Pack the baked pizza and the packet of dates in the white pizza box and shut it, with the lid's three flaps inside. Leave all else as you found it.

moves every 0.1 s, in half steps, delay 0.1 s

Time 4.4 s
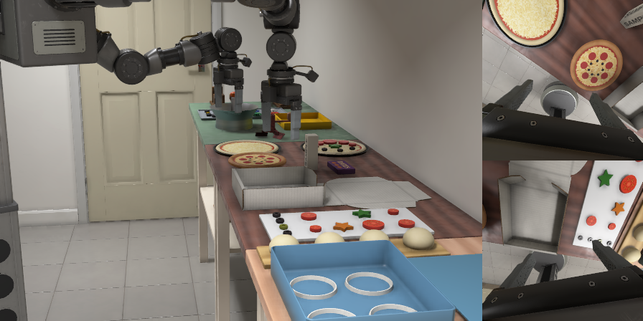C514 R524585647500600500553500415110e509492593 L490588756500600500553500415110e418551734

hold
L502498500
L508492503505504497500
L517478507513512492500
L531462511523522485500
L545446509531532481500
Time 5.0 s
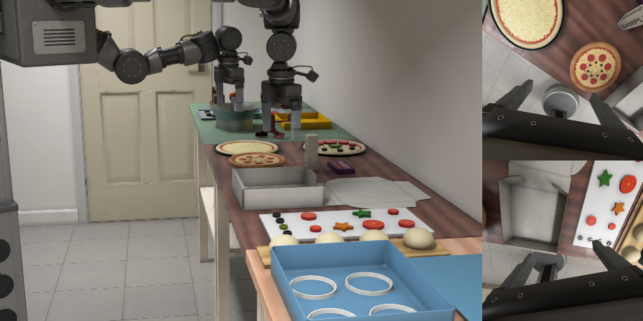C514 R524585647500600500553500415110e509492593 L492586756502600504550502413110e418551735

L556432503540540478500
L564420492546548475500
L570408477551560472500
L575398459557570471500
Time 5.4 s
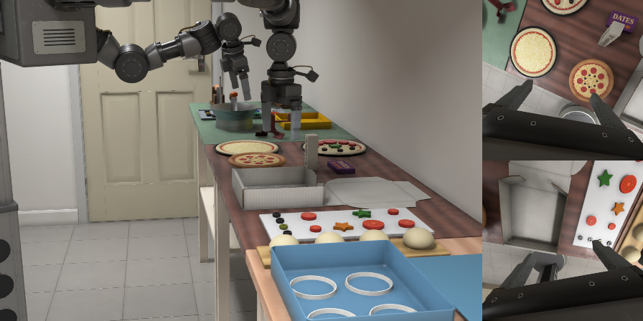C514 R524585647500600500553500415110e509492593 L503573757521594527527521406110e418549738

L575398447565580472500e505470543
L570408444570588477500e507454560
L555432444571594489500e505442574
L537466443565596500500e502432579
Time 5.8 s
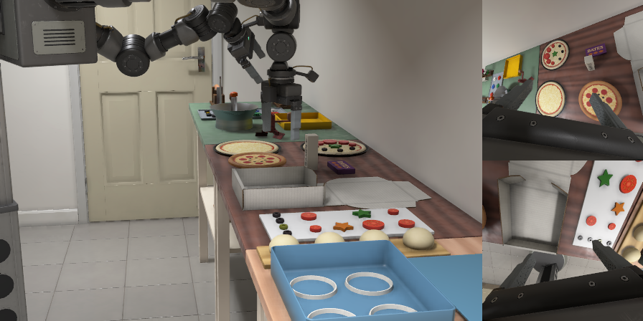C514 R524585646500600500553500415110e509492593 L518553747557570543485560421110e419543746

L516508438549586508500e499432573
L495546426522568512500e499438559
L481574412494552513500e502442541
L470590410475536520500e506446529
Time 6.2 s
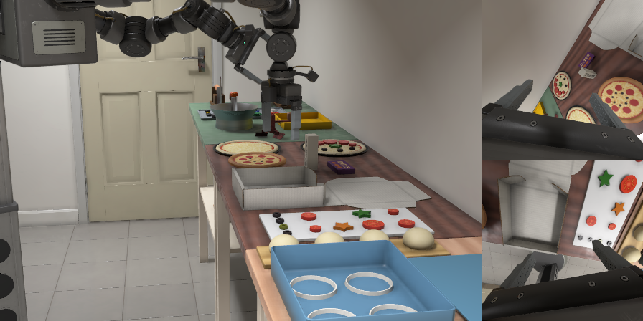C514 R524585647500600500553500415110e509492593 L522553734577559525450580467110e420529760

L453602424467526527500e507450521
L434608445466518533500e503454523
L418610471469510540500e501454522
L406604493473502544500e501454520
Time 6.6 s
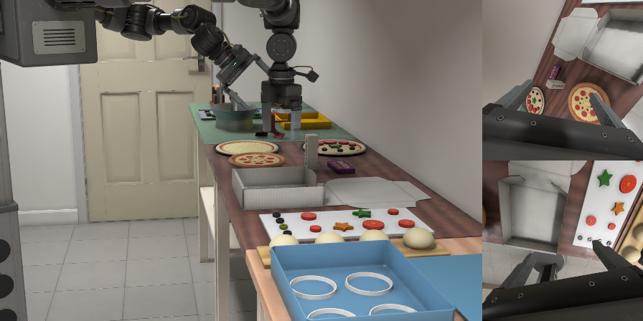C514 R524585646500600500553500415110e509492593 L513573719568573498431564466110e421520765

L401596513476496547500e499456520
L399584525480492548500e499460516
L403570535485488546500e498460516
L411556541489484543500e498466512
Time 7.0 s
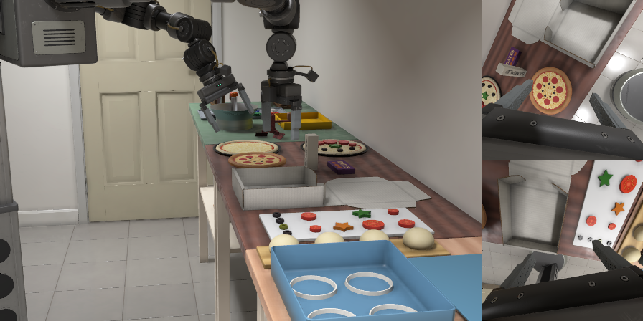C514 R524585647500600500553500415110e509492593 L493593720543589486416534457110e420511769

L419544542492484537500e498472510
L429532537495484532500e496476510
L444522532496488526500e497482508
L460514522497490520500e497488504
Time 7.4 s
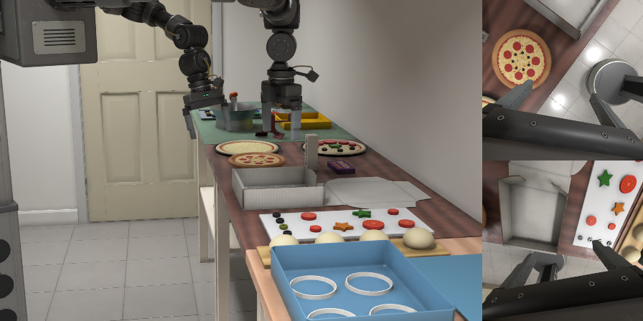C514 R524585647500600500553500415110e509492593 L476602728520597483416508447110e419505772

L477506515e500492502
hold
L498500502500500502500
hold
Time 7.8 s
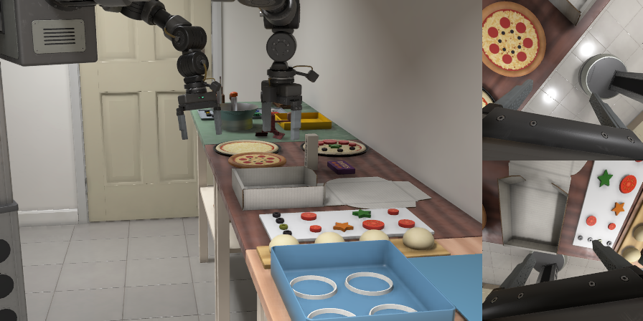C514 R524585647500600500553500415110e509492593 L471604731512598483418500443110e419504773

hold
hold
B502500498
B509500492
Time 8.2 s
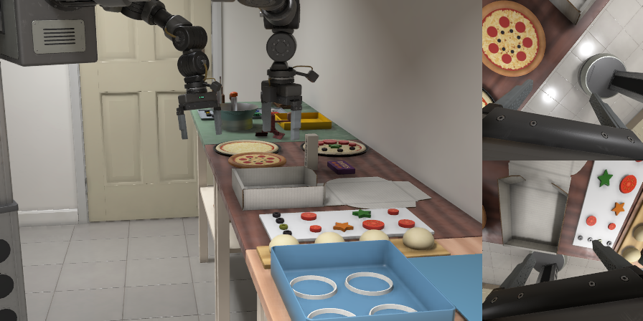C514 R524585647500600500553500415110e509492593 L471604731511598483418500443110e419504773

B520500482
B531499472
R510506502 L510506502 B539499464
R508506499 L510506500 B546498459
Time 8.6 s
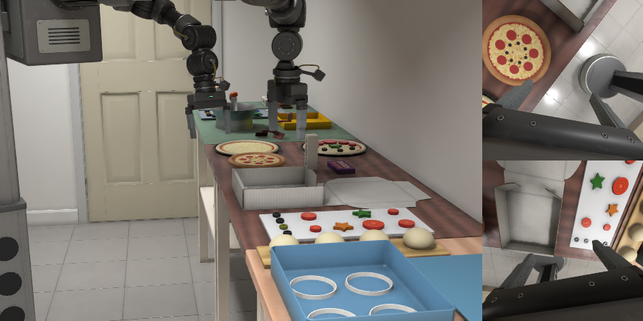C514 R530584643501600500548500412110e513492590 L481603730511598482415500447110e432504774

B553498454
B558497449
R500500498 B561497446
L502500498 B562497445
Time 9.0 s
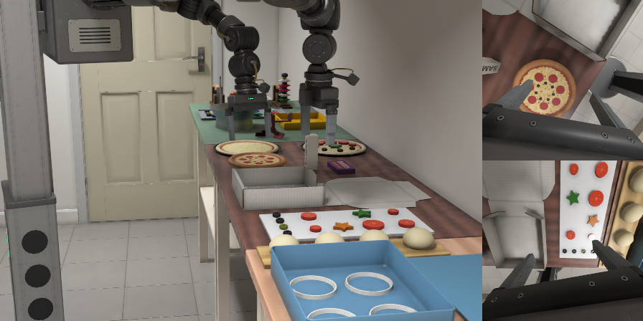C514 R548584630500600500536500407110e524492580 L512604723508598481408500460110e469504774

B560497447
B558497448
B554497453
B547498459
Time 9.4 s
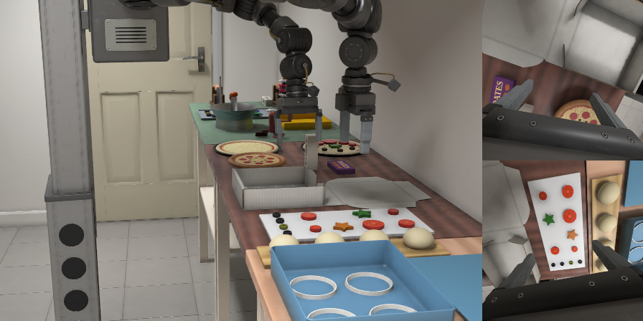C514 R567585612500600500520500402110e534492567 L547605710504598480403499476110e512504767

B540498466
B531499473
B521499482
R495496503 L493498503 B510499491
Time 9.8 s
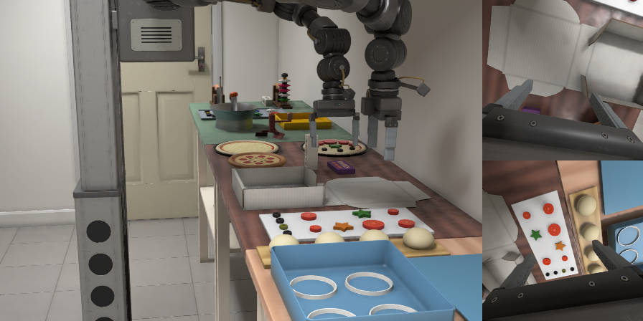C514 R578585598500600500508500400110e540492557 L570605698502598479401499487110e543504757

hold
hold
L495496503
hold
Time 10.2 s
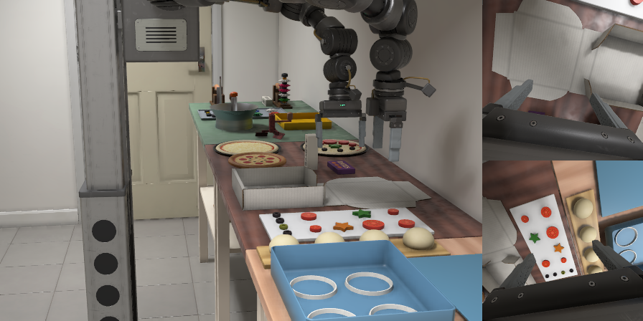C514 R578585597500600500507500400110e541492557 L570604697502598479401500488110e544504758

hold
hold
hold
hold
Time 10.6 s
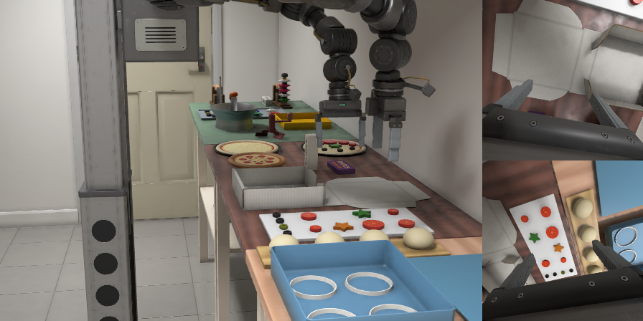C514 R579585597500600500507500400110e540492556 L571604697502598479401499488110e544504758

hold
hold
B500500500
R501504508500494500500
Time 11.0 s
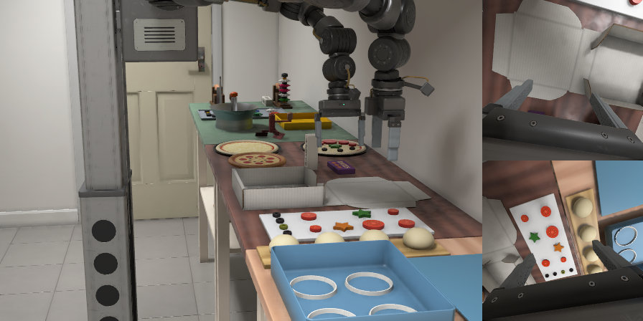C514 R578585597500600500507500400110e540492556 L570604697502598479401500488110e544504758

R499506520500486498500
R498510538501472496500 L498500502
R498516552501462494500 L497500504
R497522570503450494500 L499502504
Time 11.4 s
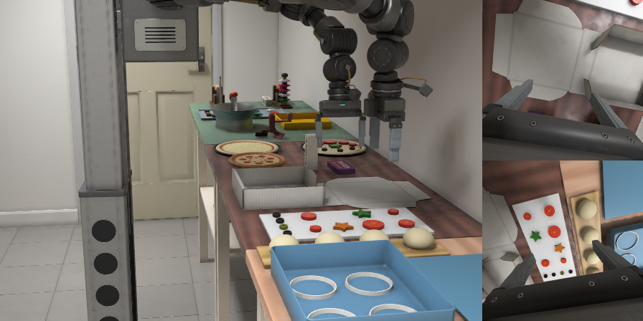C514 R578586601501600500517500401110e542492558 L570604697502598479401500488110e544504758

R499526581503440492500 L501502504
R498530591505434493500e528514553
R497532597505430493500e527514559 L499502504500498500500
R495530598507428493500e525518559
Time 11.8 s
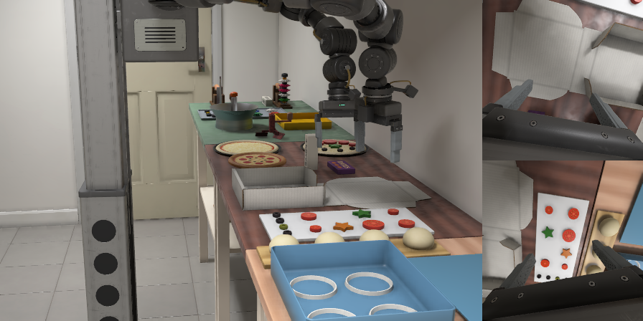C514 R578591616505600504554500416110e546495567 L570605698502598479401500488110e544504758

R495530598507428493500e521518558 L499502504
R495532596507430495500e520520564
R495530596509430495500e520518568 L500500502
R493530594509432497500 L499502504
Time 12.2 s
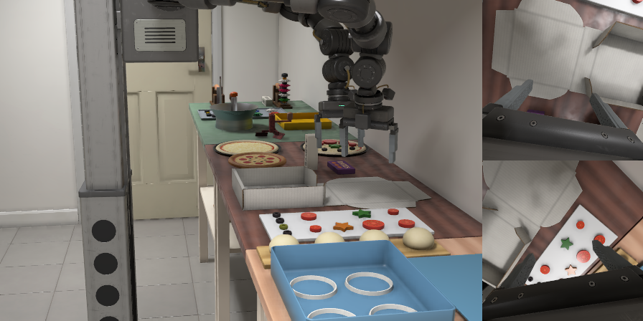C514 R577598636505599511588500452110e551499580 L570605698502598479401500487110e543504759

R494528590509434497500
R494524576509444497500 L500502502
R494520562506454499500 L498502502
R495512544504468499500
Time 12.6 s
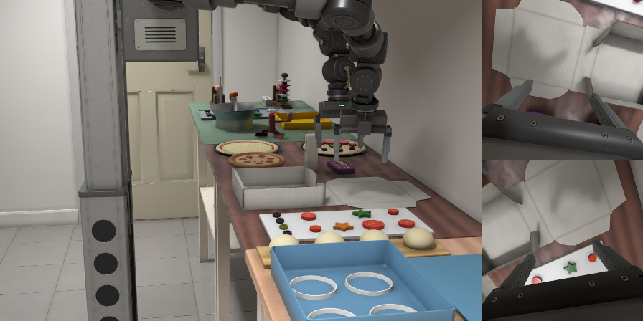C514 R576603654500598518600500496110e554503593 L570605699502598479401500487110e543504759

R497508530504478499500
hold
R499502504
R500500500500500500500
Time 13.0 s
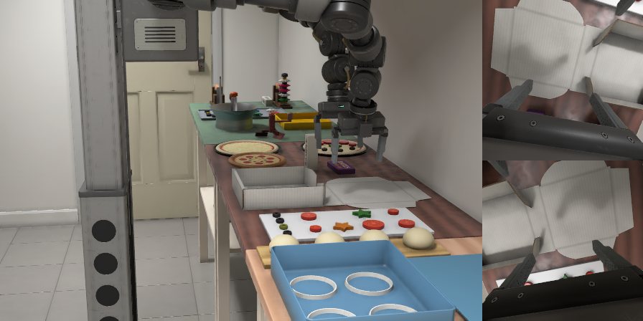C514 R575606661497598521599500513110e555504599 L570606699502598479401500487110e543505759

hold
hold
R499518506 L501520494500498498500
R498542514 L502544484
R497574520 L503572478
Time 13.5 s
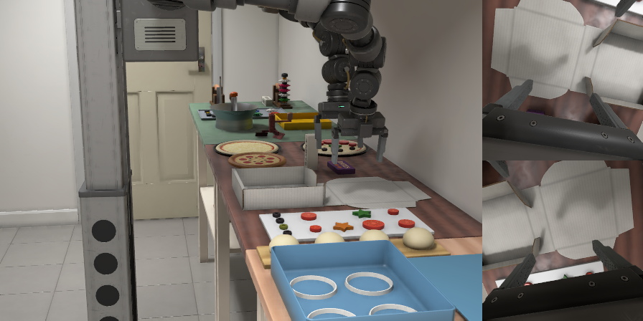C514 R575607661498598521599500513110e555505600 L570607699503598479401500487110e543505759

R499592522e490562549 L505588479
R500596514 L502590486
R501586506500500500500 L501576494
R500562500 L498548500
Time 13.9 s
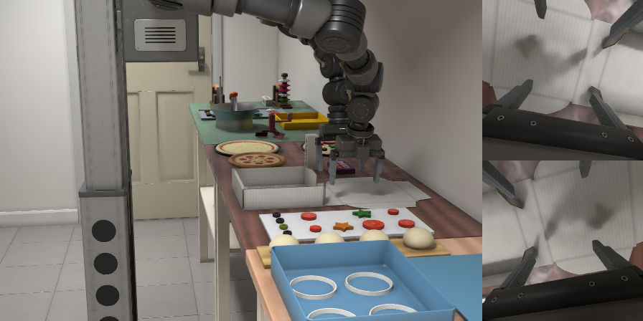C514 R575623665497598521599500513110e552517608 L571623694503598479401500486110e542518751

R498540502 L490524496
R498520500 L474508496e499502504
R498510500 L459502493
L448500496
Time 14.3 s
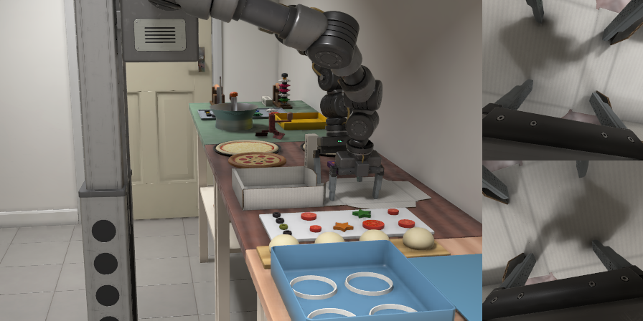C514 R575632665497598521599500513110e550524612 L569630694503598479401500486110e541523749

L443500499
L446500508
L451500513
L459500514
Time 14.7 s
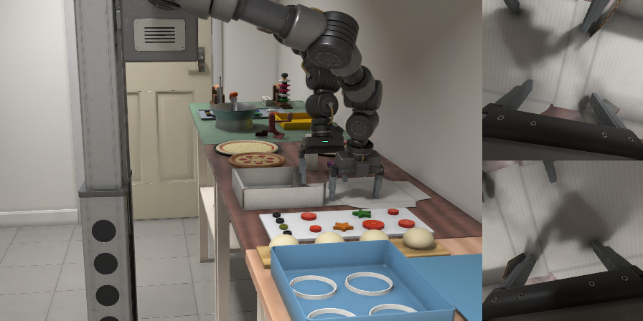C514 R575632665497598521599500513110e550524612 L558630694504598480401501486110e540523754

L466500513
L470500508
L474502500e499498504
L470504495
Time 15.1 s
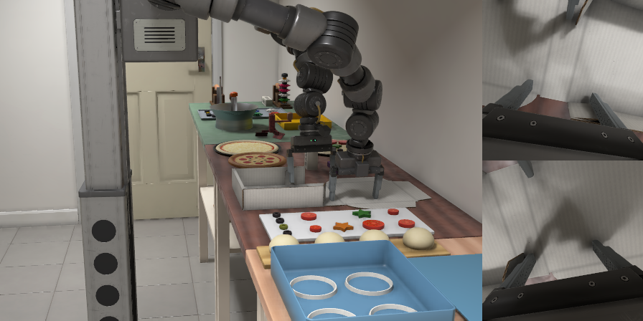C514 R575632665497598521599500513110e550524612 L551629696504598479401501486110e538524759

L469504491
L476510486
L486516484
R496500499 L496518485
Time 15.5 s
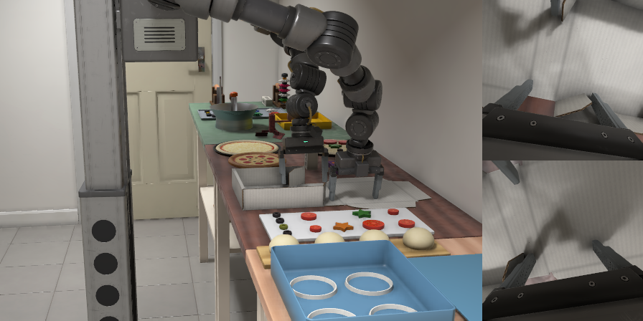C514 R575632665497598520599500513110e550524612 L545630695503598479401501486110e538525758

R492494499 L500516490
R478486497 L501510494
R466482497
R455488491
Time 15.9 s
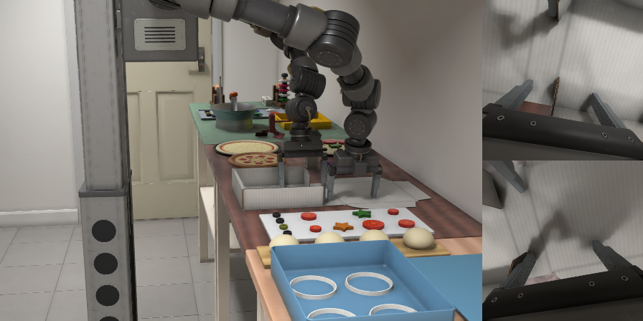C514 R573631665497598520599500513110e551523610 L544632693503598480401500486110e538527756

R447494488
R449498480
R453500474e499496465
R462502474
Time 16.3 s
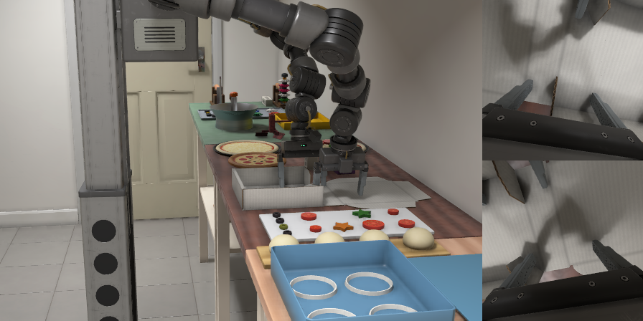C514 R563629663497598520599500513110e551522603 L544632693503598480401500486110e538527756

R468502475
R473502482
R476500488
R472500496
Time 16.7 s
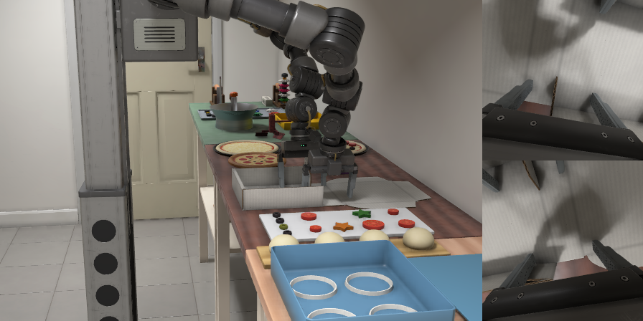C514 R556630659497598521599500513110e550522597 L544632693503598480401500486110e538527756

R467500501
R470494509
R477490515
R490492515
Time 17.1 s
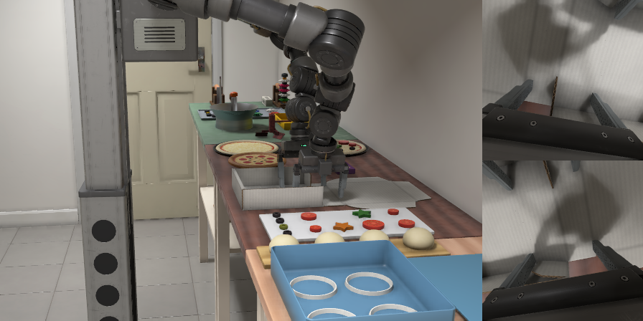C514 R550629659497598520599500513110e550523596 L544632693503598480401500487110e538527756

R497498506
hold
hold
hold
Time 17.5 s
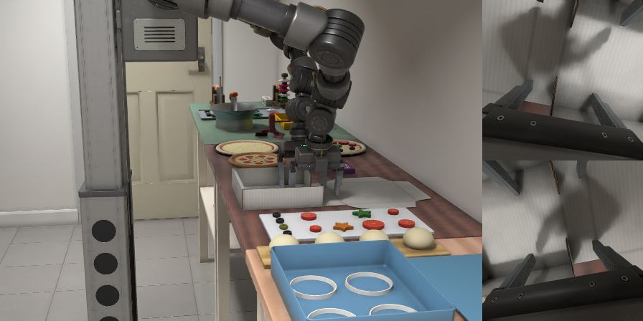C514 R548628660497598520599500513110e550523597 L544632693503598480401500487110e538527756

hold
hold
R504502501
hold
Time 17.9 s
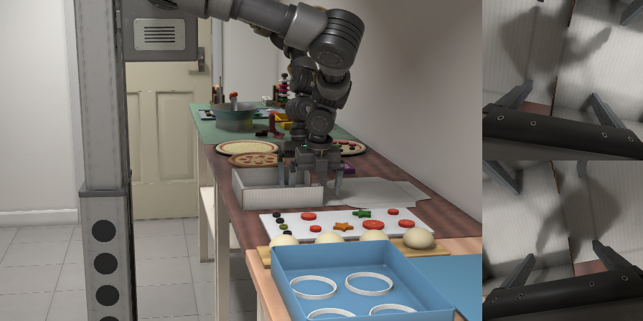C514 R548628660497598520599500513110e550523597 L544632693503598480401500487110e538527756

hold
R500500498
hold
R502496498 L501502494
R502488500 L501492496
